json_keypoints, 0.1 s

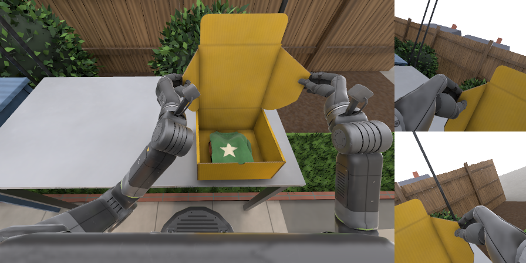R 470 -328 321, 80 48 -36, 58 -75 30, 0, tips 17 47 125, 21 62 127, 3 54 128, -12 56 121, -27 59 110. L 469 37 320, 81 -46 -36, -57 -77 -30, 0, tips 19 -41 123, 22 -56 126, 5 -49 125, -13 -57 122, -28 -72 110. Base. Head 0 54. Camera 69 -2 631, 57 0 -82, 0 -100 0
{"right": {"points": [373.6, -385.1, 364.2, 464.2, -320.3, 318.3, 475.8, -335.3, 324.4], "thumb": [16.8, 47.0, 124.6], "index": [21.2, 62.4, 126.9], "middle": [3.0, 53.7, 127.9], "ring": [-12.2, 55.9, 121.5], "little": [-27.4, 59.2, 109.5]}, "left": {"points": [371.5, 91.7, 363.7, 463.2, 29.0, 317.2, 474.6, 44.4, 323.1], "thumb": [18.9, -41.2, 122.9], "index": [22.0, -56.2, 125.9], "middle": [4.9, -48.7, 124.8], "ring": [-12.9, -56.6, 122.0], "little": [-27.7, -71.5, 109.6]}, "base": [0.0, 0.0, 0.000], "head": [0.001, 0.949]}

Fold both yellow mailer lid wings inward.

{"right": {"points": [374.2, -376.5, 360.4, 465.9, -313.7, 313.9, 477.2, -329.0, 319.8], "thumb": [16.0, 71.3, 113.4], "index": [20.9, 55.2, 125.1], "middle": [6.6, 28.5, 112.2], "ring": [-12.2, 55.8, 121.5]}, "left": {"points": [370.7, 81.7, 362.0, 463.6, 21.2, 314.9, 474.6, 36.8, 320.9], "thumb": [17.7, -60.9, 113.5], "index": [20.6, -43.2, 120.8], "middle": [4.9, -34.5, 116.7], "ring": [-13.0, -56.5, 122.0], "little": [-27.5, -71.7, 109.6]}, "base": [0.0, -0.1, 0.000], "head": [0.002, 0.948]}
